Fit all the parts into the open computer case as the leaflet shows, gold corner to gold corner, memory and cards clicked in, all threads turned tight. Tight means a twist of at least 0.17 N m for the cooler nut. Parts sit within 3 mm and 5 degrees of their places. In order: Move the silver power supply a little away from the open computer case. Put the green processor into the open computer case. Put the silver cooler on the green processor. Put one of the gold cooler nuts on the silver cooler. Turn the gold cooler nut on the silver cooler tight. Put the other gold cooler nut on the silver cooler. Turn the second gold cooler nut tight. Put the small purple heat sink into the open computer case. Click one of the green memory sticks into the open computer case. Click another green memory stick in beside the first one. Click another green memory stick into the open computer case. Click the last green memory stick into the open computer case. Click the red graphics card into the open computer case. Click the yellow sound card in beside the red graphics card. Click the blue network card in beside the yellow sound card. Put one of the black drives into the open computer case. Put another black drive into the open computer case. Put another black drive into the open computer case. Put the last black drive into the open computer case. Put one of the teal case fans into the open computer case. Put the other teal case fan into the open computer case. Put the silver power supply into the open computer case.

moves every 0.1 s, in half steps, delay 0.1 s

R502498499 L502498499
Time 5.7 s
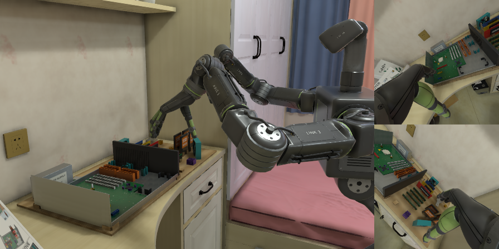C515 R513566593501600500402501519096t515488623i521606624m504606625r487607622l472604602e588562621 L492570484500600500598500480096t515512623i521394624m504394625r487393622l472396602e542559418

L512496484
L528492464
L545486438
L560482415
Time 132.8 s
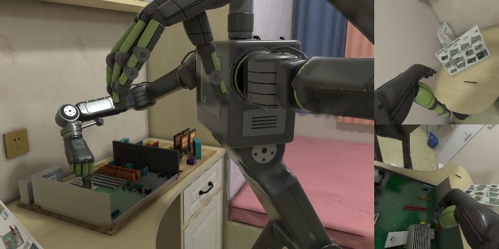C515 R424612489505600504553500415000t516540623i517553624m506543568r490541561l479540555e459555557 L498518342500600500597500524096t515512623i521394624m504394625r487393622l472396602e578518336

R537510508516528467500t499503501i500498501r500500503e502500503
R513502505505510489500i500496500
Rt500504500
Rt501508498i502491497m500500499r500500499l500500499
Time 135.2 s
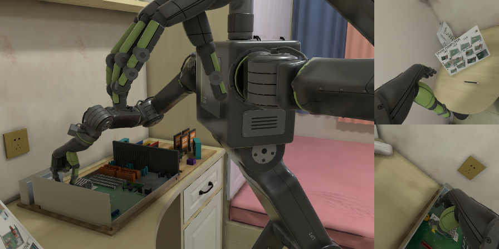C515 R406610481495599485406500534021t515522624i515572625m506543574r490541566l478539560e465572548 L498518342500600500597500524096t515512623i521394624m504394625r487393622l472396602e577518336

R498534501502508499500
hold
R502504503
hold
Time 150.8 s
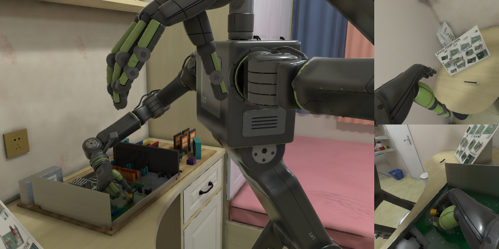C515 R453627495573568492489501401011t517529624i516565626m506545562r490543556l478542551e471564564 L498518342500600500597500524096t515512623i521394624m504394625r487393622l472396602e577518336

Rt498491500i499509499m500498507r500499504l500499503
Rt499495500i499505500m500499508r500498507l501498506
R501498502t499499500i499500500m500500506r500499504l500500503
Ri500498500m500500505r500500504l500501503
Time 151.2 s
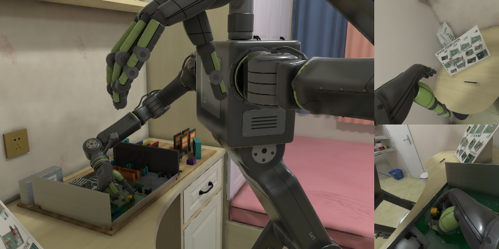C515 R453627495573568492489501401023t515521624i515574625m506544570r490541562l478540555e471564564 L498518342500600500597500524096t515512623i521394624m504394625r487393622l472396602e577518336

Rt500501500m500500502r500500502l500500502
Rm500500502r500500502
R501498502498500501500r500500502
R501496502500500503500r500500502l501500501
R501496502502500506500r500499501l501500501
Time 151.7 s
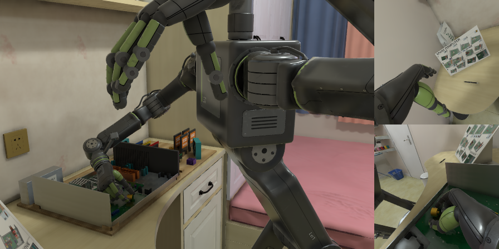C515 R453627496573568492489500401021t515522624i515572625m507544574r490541565l478540558e471564564 L498518342500600500597500524096t515512623i521394624m504394625r487393622l472396602e577518336

R503496500503500518500
R507494500503500532500l500499501
R510492500505500555500
R514494500507500571500
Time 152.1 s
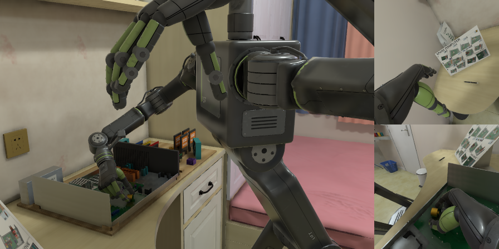C515 R453627495559581494488501401021t515522624i515572625m507544574r490540566l479539559e473561568 L498518342500600500597500524096t515512623i521394624m504394625r487393622l472396602e577518336

R516494498509500570500
R514496500507500561500e524452537
R512498499506498557500
R510498497506498553500
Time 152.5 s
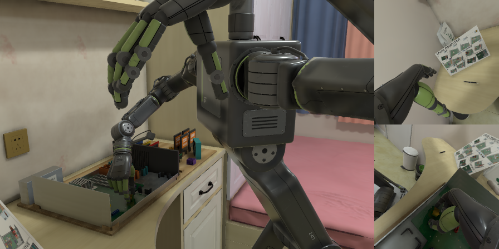C515 R454627496512599500488502401021t515522624i515572625m507544574r490540566l478539560e481550579 L498518342500600500597500524096t515512623i521394624m504394625r487393622l472396602e577518336

R510500497505498548500
R509502499505498548500e544518513
R507502500505500548500e556534509
R508504501505500548500e563540506
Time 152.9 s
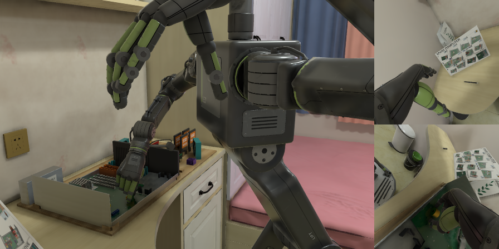C515 R456627495475597503489501401021t515522624i515572625m507544574r490540566l478539560e488549583 L498518342500600500597500524096t515512623i521394624m504394625r487393622l472396602e577518336

R507504503506498550500
R506506501506498550500
R506506501504500544500
R504504502503500532500
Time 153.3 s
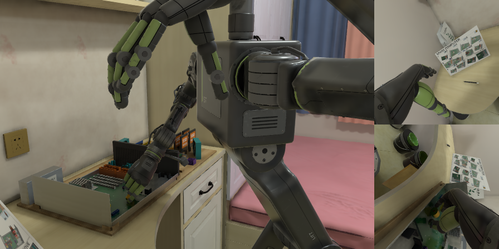C515 R456627495443582506490500401021t515522624i515572625m507544574r490540566l478539560e502558583 L498518342500600500597500524096t515512623i521394624m504394625r487393622l472396602e577518336

R501502502503500518500
hold
hold
hold
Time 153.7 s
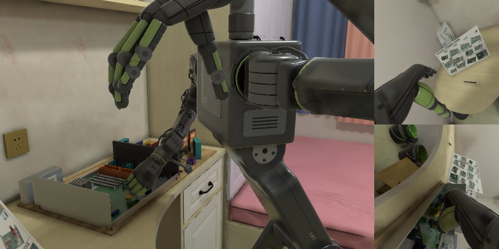C515 R456627495434575507489500401021t515522624i515572625m507544574r490540566l478539560e509562582 L498518342500600500597500524096t515512623i521394624m504394625r487393622l472396602e577518336

hold
R499500498t500505500i500495500
hold
R499498498t500505500
Rt500504500i500495500
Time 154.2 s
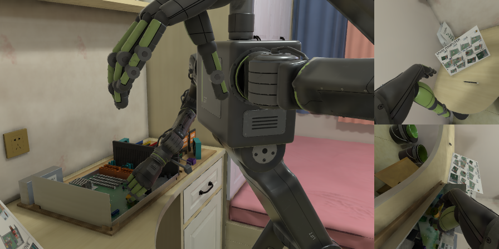C515 R456627494434575508489501401015t515526624i515568625m507544574r490540566l478539560e509562582 L498518342500600500597500524096t515512623i521394624m504394625r487393622l472396602e577518336

Rt500504500i500495500
Rt500504500i500495500
R498496501t500504500i500497500
R498492501500500497500t500507498i501493498m500500499l500500499
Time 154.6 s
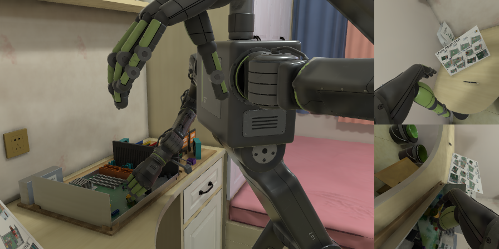C515 R456627494434575508489501401010t515529625i515565626m507544574r490540566l478539560e509562582 L498518342500600500597500524096t515512623i521394624m504394625r487393622l472396602e577518336

R497488500499500491500t501514495i502485495m500500497r500500497l501500497
R497484500497500482500t502521493i504478492
R494486502497500468500i503480493m500500497r500500497l501501497
R490490503496500456500t501521493i503479492m500500497r500500497l501501497
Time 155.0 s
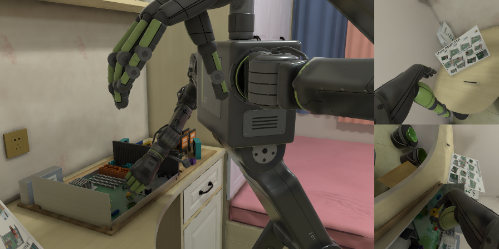C515 R456625494442581507489501401008t516531624i516563625m507544572r490540563l479539557e505559583 L498518342500600500597500524096t515512623i521394624m504394625r487393622l472396602e577518336

R490490503493500453500m500500497
R491492501492502451500m500500497r500500497l500500498
R491496501495502452500m500500497r500500497l500500498
R491496501495500452500
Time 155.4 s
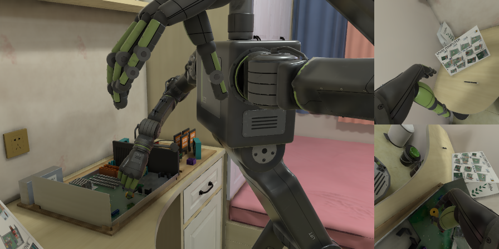C515 R455624495474596503489501401008t515531624i515563625m507544568r490540560l479540554e492551584 L498518342500600500597500524096t515512623i521394624m504394625r487393622l472396602e577518336

R491496501492502451500m500500497r500501498l500501498
R491496501492502447500
R491498501492500441500m500500497r500501498e474528474
R490498500493500439500e474546464
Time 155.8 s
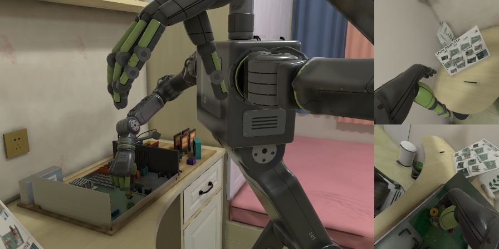C515 R454624495517598499489501401008t515531624i515563625m507544564r490541557l479541552e483552579 L498518342500600500597500524096t515512623i521394624m504394625r487393622l472396602e578518336

R488502501491502433500m500501498r499501499l500501499e469556453
R488504501491502425500
R493502500493500446500
Rt503520493r500502499
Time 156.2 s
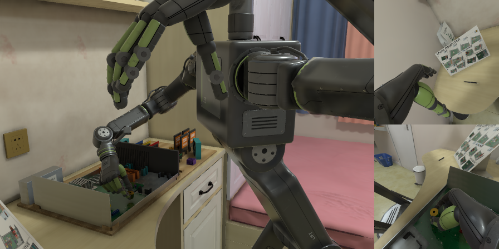C515 R453624495559581493488500401008t515531624i515563625m507545562r490541556l478542551e477561571 L498518342500600500597500524096t515512623i521394624m504394625r487393622l472396602e577518336

R501498502500500497500
hold
hold
hold
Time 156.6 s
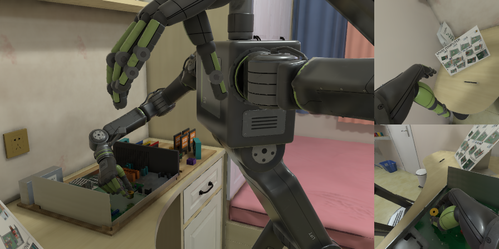C515 R453624495562578493488500401008t516531624i515563625m507545562r490543556l478542551e476563569 L498518342500600500597500524096t515512623i521394624m504394625r487393622l472396602e577518336

R500506503499500491500
R500512503497500482500
R501510502498500487500
R501506502
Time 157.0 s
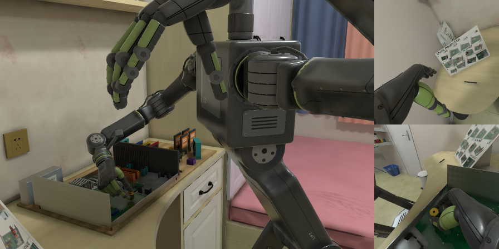C515 R453625495568573492488500401008t516531624i515563625m507545562r490543556l478542551e475565566 L498518342500600500597500524096t515512623i521394624m504394625r487393622l472396602e577518336

R501506502
hold
hold
hold
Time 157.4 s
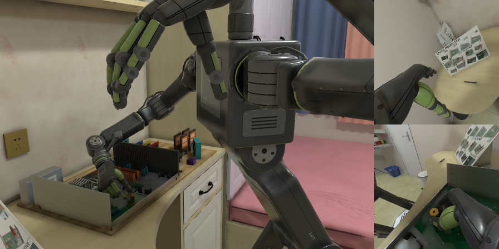C515 R453626495568573492488500401008t516531624i515563625m507545562r490543556l478542551e475566565 L498518342500600500597500524096t515512623i521394624m504394625r487393622l472396602e577518336

R501500502t501510497i502489497
Rt500499500i500499500
Rt500498500i500502500
Rt500496500i500504500
